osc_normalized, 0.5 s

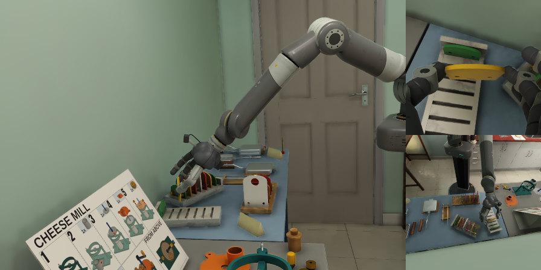R 718 502 967, 62 35 -70, 56 -82 8, 78, tips 0 -50 175, 30 73 178, 0 51 178, -30 73 178. Base. Camera -89 1503 1395, 56 -80 -20, -83 -56 -8

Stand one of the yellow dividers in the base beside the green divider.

[0.066, 0.212, -0.199, -0.001, -0.016, -0.182, 0.18, 0.000, 0.000, 0.000, 0.000, 0.000, 0.000, 0.000, 0.000, 0.000, 0.000, 0.000, 0.000, 0.000, 0.000, 0.000]
